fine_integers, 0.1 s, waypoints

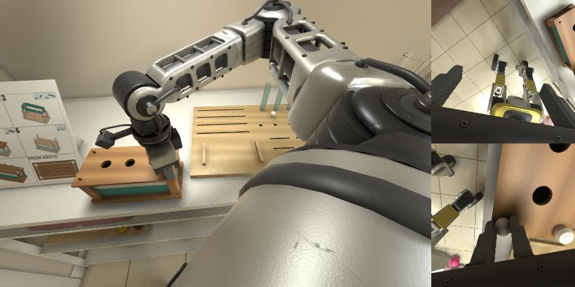R 329 -157 978, 0 0 -100, 93 -37 0, 20. L 365 171 1254, 0 0 -100, 0 -100 0, 110. Base. Head -49 48. Camera 91 -60 1332, 44 -51 -74, -76 -65 0
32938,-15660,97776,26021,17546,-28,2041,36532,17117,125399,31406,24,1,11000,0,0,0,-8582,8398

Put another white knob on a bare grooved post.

32882,-15733,97903,26017,17543,-20,20,36607,17097,125367,31406,25,1,11000,0,0,0,-8637,8374
